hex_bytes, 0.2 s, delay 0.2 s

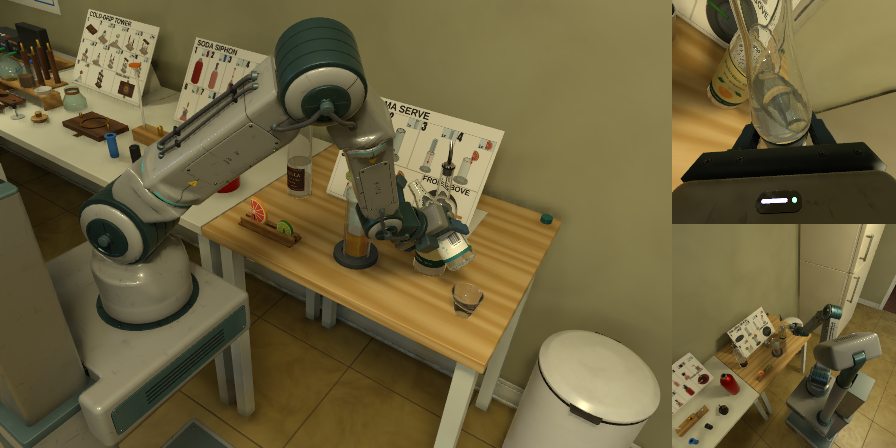R 258 606 840, 72 51 46, 66 -72 -22, 61. Base. Camera 774, 3 57 82, 100 -4 0

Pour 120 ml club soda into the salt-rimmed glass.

8E774276E79D79873B953800800800
